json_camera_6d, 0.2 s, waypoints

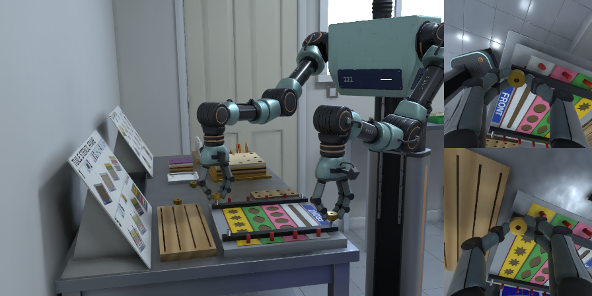R -17 134 1258, 4 98 19, 85 -14 52, 20, tips 0 -21 145, 12 17 146, -12 16 146. L 272 162 1063, 3 98 19, -91 11 -41, 21, tips 0 19 145, 12 -18 146, -12 -19 146. Base. Camera 450, -3 -98 -20
{"right": {"position": [-0.017, 0.134, 1.258], "rotation": [-0.532, -0.145, 0.834, 0.846, -0.135, 0.516], "gripper": 0.020, "thumb": [0.000, -0.021, 0.145], "index": [0.012, 0.017, 0.146], "middle": [-0.012, 0.016, 0.146]}, "left": {"position": [0.272, 0.162, 1.063], "rotation": [0.422, 0.162, -0.892, -0.906, 0.113, -0.408], "gripper": 0.021, "thumb": [0.000, 0.019, 0.145], "index": [0.012, -0.018, 0.146], "middle": [-0.012, -0.019, 0.146]}, "base": [0.000, 0.000, 0.000]}

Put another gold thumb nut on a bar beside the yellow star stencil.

{"right": {"position": [-0.017, 0.140, 1.259], "rotation": [-0.538, -0.148, 0.830, 0.842, -0.131, 0.523], "gripper": 0.006, "thumb": [0.000, -0.007, 0.140], "index": [0.012, 0.007, 0.143], "middle": [-0.012, 0.006, 0.142]}, "left": {"position": [0.273, 0.168, 1.064], "rotation": [0.421, 0.161, -0.892, -0.906, 0.111, -0.408], "gripper": 0.006, "thumb": [0.000, 0.006, 0.140], "index": [0.012, -0.009, 0.143], "middle": [-0.012, -0.008, 0.142]}, "base": [0.000, 0.000, 0.000]}
